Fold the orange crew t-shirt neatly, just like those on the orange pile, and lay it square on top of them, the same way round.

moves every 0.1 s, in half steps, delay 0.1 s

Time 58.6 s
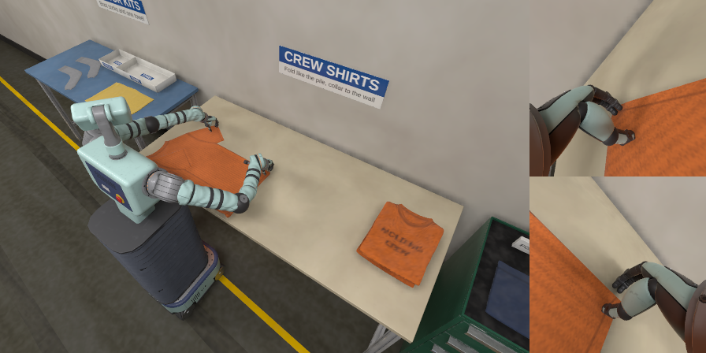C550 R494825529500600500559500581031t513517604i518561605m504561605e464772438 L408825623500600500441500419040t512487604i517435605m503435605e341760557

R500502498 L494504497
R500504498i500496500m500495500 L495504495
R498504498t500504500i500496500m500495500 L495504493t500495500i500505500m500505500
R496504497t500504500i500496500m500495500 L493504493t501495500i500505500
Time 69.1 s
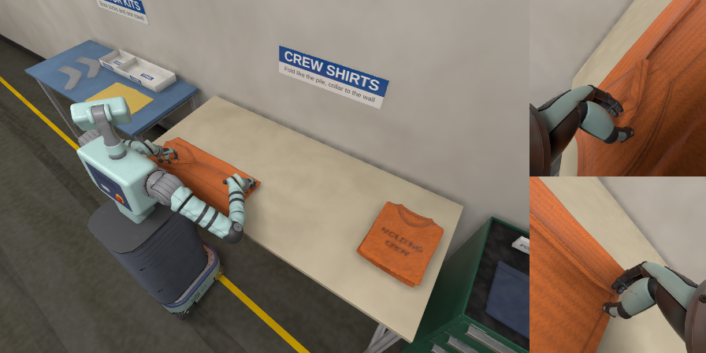C550 R470824495501600502559498581027t513520605i518559605m504559605e460771402 L356822550500600501441500419030t513482604i518439605m503439605e268778543

R483498477 L487498468491500507500
R481498477 L485498465491500507500
R483496477 L483494467491500507500
R487490480 L483484479489500506500
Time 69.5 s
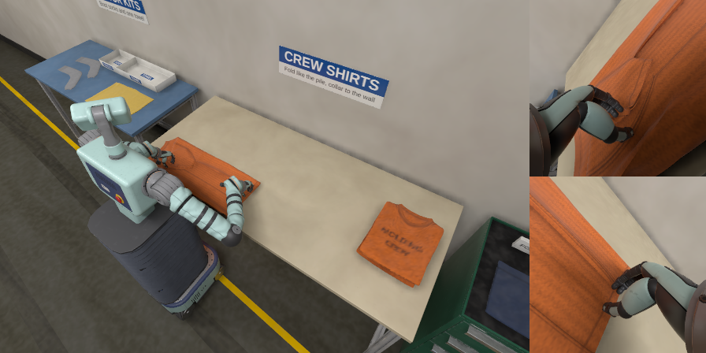C550 R466824490500600500559500581026t513520605i518559605m504559605e459770398 L353822543495600494442492419030t513482604i518439605m503440605e267780541

R493484481 L484472496489500508500
R498474484 L486464510493500507500e502476527
R500468486 L487462516495500503500
R504466486 L489466521
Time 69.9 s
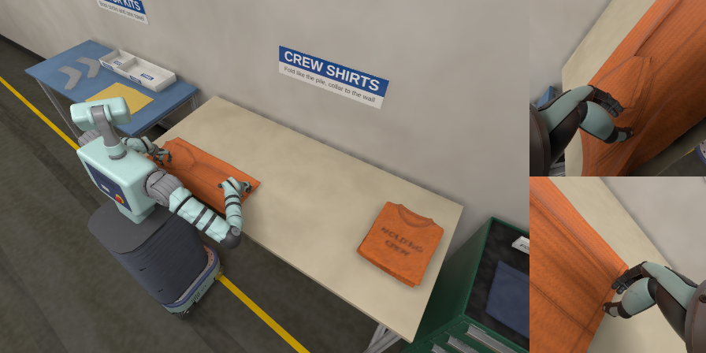C550 R465820486500600500559500581026t513520605i518559605m504559605e459767394 L349816542490599487442484420030t513482604i518440605m503440605e267777544

R506468489 L490470523
R509472491 L496472526
R511474494 L499474530
R515476494 L501478533
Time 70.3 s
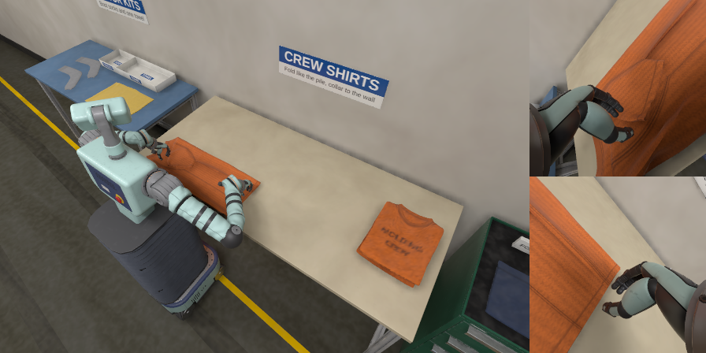C550 R467814484500600500559500581026t513520605i518559605m504559605e461761392 L348810548490599486442483420030t513482604i518440605m503440605e265771548

R517476496 L503482533502500500500
R516478498 L503486535502500498500
R516480498 L505488535502500498500
R516482498 L505490533504500499500
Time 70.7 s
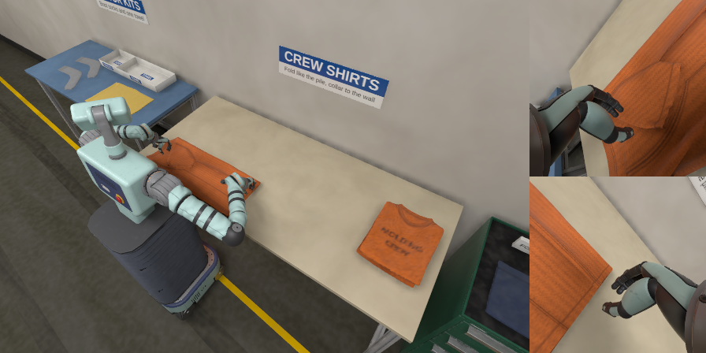C550 R471809484500600500559500581026t513520605i518559605m504559605e463755391 L349807556491599487442484420030t513482604i518440605m503440605e265766551

R514486500 L506492527
R508490499 L504494517502500498500
hold
hold
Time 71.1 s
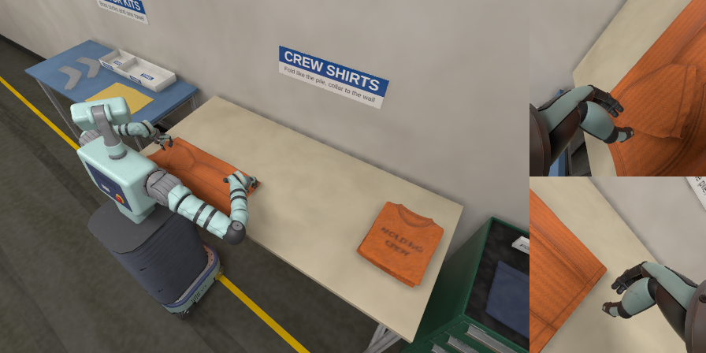C550 R474807484500600500559500581026t513520605i518559605m504559605e464752391 L351806561491599489442486420030t513482604i518440605m503440605e266765552

hold
hold
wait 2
L496498497
hold
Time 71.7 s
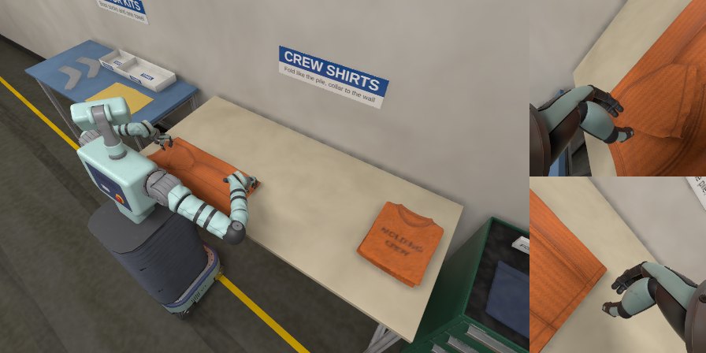C550 R474807484500600500559500581026t513520605i518559605m504559605e464752391 L350806561491599489442486420030t513482604i518440605m503440605e266765552

hold
hold
B499500497
B498499489
B495498478
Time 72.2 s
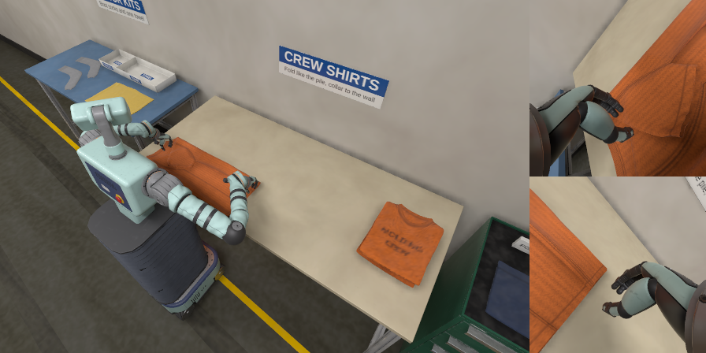C550 R474807483500600500559500581026t513520605i518559605m504559605e464752391 L350806561491599489442486420030t513482604i518440605m503440605e266765552

B493497466
R499496496 B491497455
B488496446
B486495438
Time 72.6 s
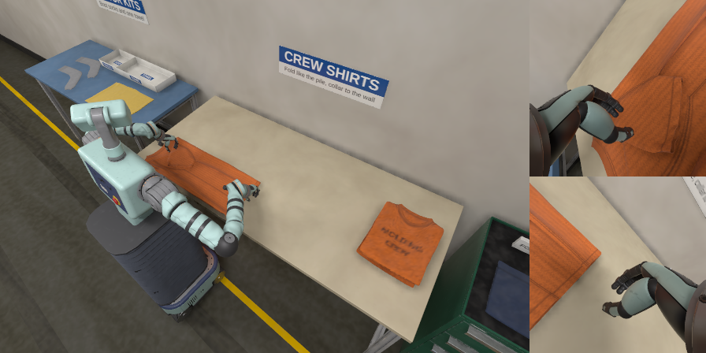C550 R475807468500600500567500574026t513520605i518559605m504559605e456752376 L361806557490599490434486426030t513482604i518440605m503440605e275765557

B485495432
B485495428
B484494425
B484494425
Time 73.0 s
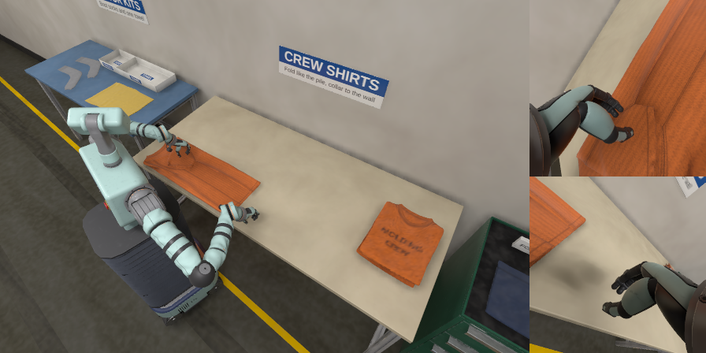C550 R473807434500600501581500559026t513520605i518559605m504559605e436752348 L379806545488599492420486441030t513482604i518440605m503440605e296765563

B484495427
B485495430
B486495435
B488495443
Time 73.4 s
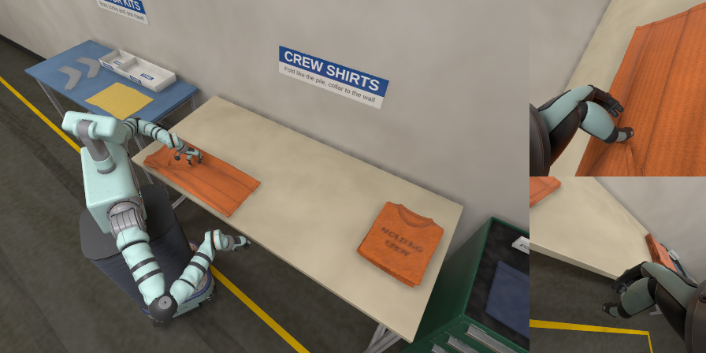C550 R463807398500600501592500539026t513520605i518559605m504559605e407752324 L397806528487599495409486461030t513482604i518440605m503440605e320765564

L500498502 B490496452
B492497462
B494498472
B496499484
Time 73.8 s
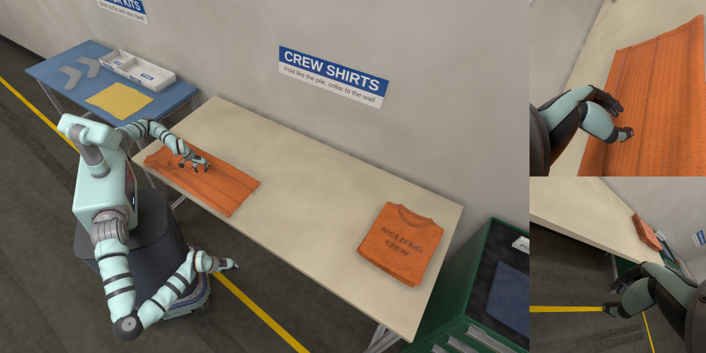C550 R452807376500600501597500524026t513520605i518559605m504559605e386752311 L407806514486599497404486475030t513482604i518440605m503440605e336765562

hold
hold
hold
hold
